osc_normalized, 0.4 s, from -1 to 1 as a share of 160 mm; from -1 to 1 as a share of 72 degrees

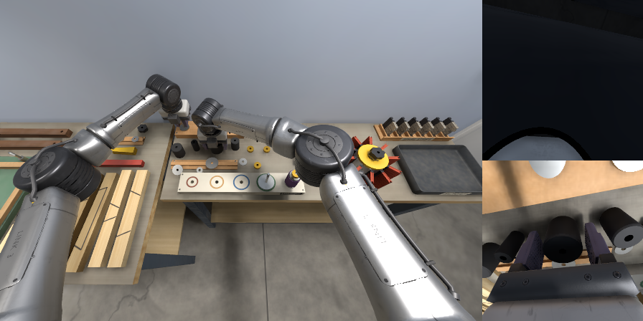R 608 97 895, 9 0 -100, 0 -100 0, 62. L 699 233 922, 17 0 -98, 0 -100 0, 20. Base. Head 0 61. Camera 226 0 1451, 49 0 -87, 0 -100 0

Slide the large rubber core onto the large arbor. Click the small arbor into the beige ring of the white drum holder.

[-0.003, 0.002, -0.001, 0.000, 0.000, 0.000, 0.06, -0.002, 0.002, -0.074, -0.002, 0.002, 0.000, 1.00, 0.000, 0.000, 0.000, 0.000, 0.000]
